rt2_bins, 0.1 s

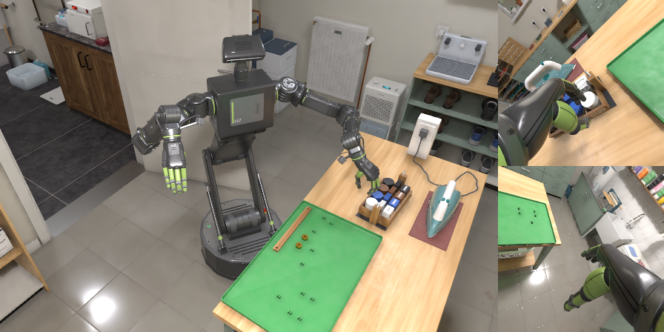R 521 -397 350, 0 0 -100, 99 -16 0, 96, tips 15 -12 123, 21 106 124, 4 106 125, -13 107 122, -28 104 102. L 588 348 117, 1 3 -100, -86 -51 -2, 34, tips 15 -22 124, 24 -71 125, 6 -71 125, -10 -40 66, -21 -39 60. Base. Camera 1554 -542 1256, -72 27 -64, 35 94 0

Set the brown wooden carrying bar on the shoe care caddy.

0 128 128 128 128 128 128 0 128 128 128 128 128 128 128 128 128 128 128 128 128 128 128 128 110 127 128 128 129 166 128 128 128 128 128 128 128 128 128 128 128 128 128 128 128 128 128 128
